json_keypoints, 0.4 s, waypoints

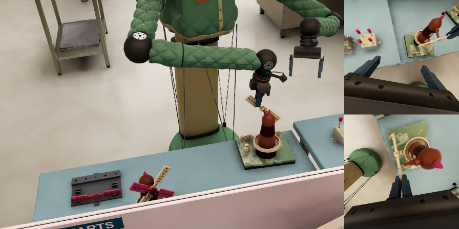R 701 14 242, -1 -10 -99, 98 -18 0, 5. L 646 263 290, 49 -29 -82, -50 -87 0, 110. Base. Camera 1934 -627 1269, -77 16 -61, 27 96 -8
{"right": {"points": [703.2, 25.9, 361.2, 688.9, 16.2, 241.7, 714.0, 11.8, 241.8]}, "left": {"points": [586.9, 298.0, 388.1, 613.7, 207.2, 289.9, 678.8, 319.7, 289.6]}, "base": [0.0, 0.0, 0.000]}

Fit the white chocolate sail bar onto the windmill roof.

{"right": {"points": [706.9, 25.0, 361.8, 692.0, 15.4, 242.3, 718.2, 10.7, 242.4]}, "left": {"points": [586.8, 297.9, 388.2, 613.6, 207.1, 289.9, 678.8, 319.6, 289.7]}}
